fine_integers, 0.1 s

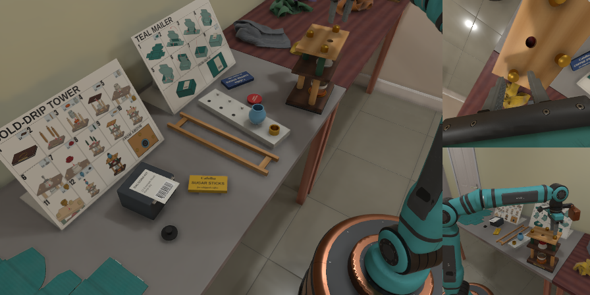R 569 -399 289, 0 0 -100, 64 77 0, 40. Camera 210 736 821, 42 -55 -72, -80 -60 0
56942,-39895,28934,-10650,-29516,-42,4001

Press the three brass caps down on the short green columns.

55895,-34464,31395,-10642,-29513,-49,4001
